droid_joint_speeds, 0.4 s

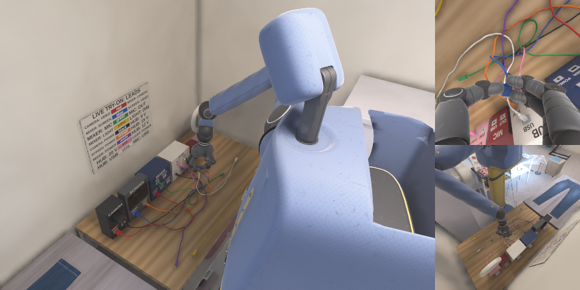R joints 41 88 -77 110 -51 -17 75, 484 -662 109, 12 -3 -99, 85 52 8, 7, tips 0 -18 159, 15 7 162, -15 16 161. Torso joints 915. Base. Camera 96 514 1234, 19 -76 -61, -96 -28 4

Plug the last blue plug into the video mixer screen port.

[0.30, -0.16, -0.26, 0.11, 0.05, -0.12, -0.51, 1.00, 0.000, 0.000, 0.000, 0.000, 0.000, 0.000, 0.000, 0.000, 0.000, -0.003, 0.000, 0.000, 0.000]
